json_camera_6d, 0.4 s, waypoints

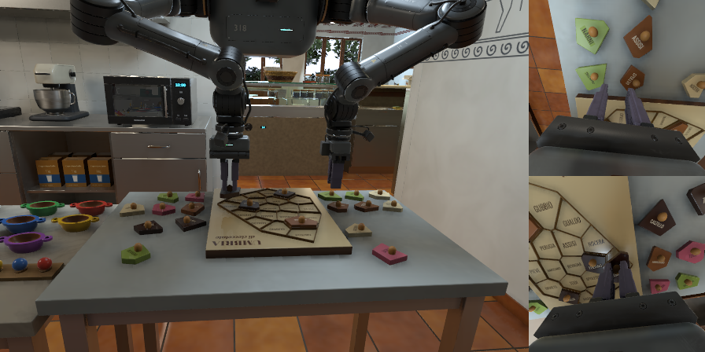R -87 22 823, -3 96 29, -100 -1 -7, 14. L 198 16 924, -3 96 29, 0 29 -96, 33. Base. Camera 349, 3 -96 -29
{"right": {"position": [-0.087, 0.022, 0.823], "rotation": [0.062, 0.296, -0.953, -0.997, -0.013, -0.070], "gripper": 0.014}, "left": {"position": [0.198, 0.016, 0.924], "rotation": [1.000, 0.028, 0.012, 0.004, 0.287, -0.958], "gripper": 0.033}, "base": [0.000, 0.000, 0.000]}

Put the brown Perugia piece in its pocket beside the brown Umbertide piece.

{"right": {"position": [0.017, 0.035, 0.790], "rotation": [0.048, 0.291, -0.955, -0.998, -0.012, -0.053], "gripper": 0.011}, "left": {"position": [0.293, 0.008, 0.964], "rotation": [1.000, 0.030, 0.009, 0.000, 0.288, -0.958], "gripper": 0.033}, "base": [0.000, 0.000, 0.000]}
